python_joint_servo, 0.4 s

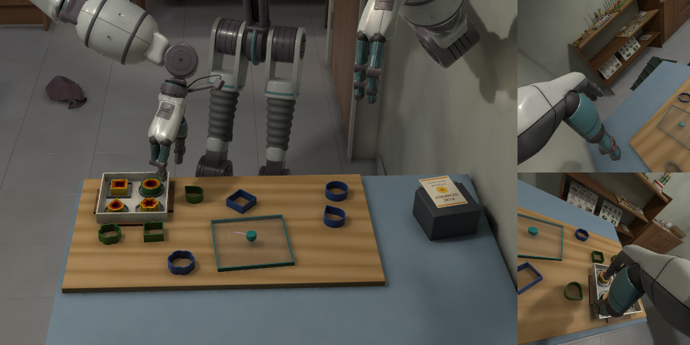R joints 96 32 -116 119 -147 78 -68, 582 -31 884, 0 0 -100, 99 -16 0, 35, tips 21 20 153, 22 96 155, 8 54 93. L joints 66 48 -12 101 51 -103 17, 714 441 1279, 0 0 -100, -100 0 0, 119, tips 21 13 152, 30 -130 154, 6 -130 154. Torso joints 540. Base. Camera 2160 613 2077, -79 -21 -58, -27 96 1
right.servo_j([1.681, 0.562, -2.019, 2.071, -2.574, 1.369, -1.184])
right.gripper.move(0.035)
right.move_thumb(0.021, 0.020, 0.153)
right.move_index(0.022, 0.096, 0.155)
right.move_middle(0.008, 0.054, 0.093)
left.servo_j([1.147, 0.838, -0.213, 1.766, 0.890, -1.804, 0.295])
left.gripper.move(0.119)
left.move_thumb(0.021, 0.013, 0.152)
left.move_index(0.030, -0.130, 0.154)
left.move_middle(0.006, -0.130, 0.154)
torso.move(0.540)
base.move(0.000, 0.000, 0.000)

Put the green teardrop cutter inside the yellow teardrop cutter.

right.servo_j([1.714, 0.513, -2.052, 2.049, -2.601, 1.210, -1.344])
right.gripper.move(0.034)
right.move_thumb(0.021, 0.021, 0.153)
right.move_index(0.021, 0.096, 0.155)
left.servo_j([1.149, 0.838, -0.212, 1.767, 0.890, -1.805, 0.296])
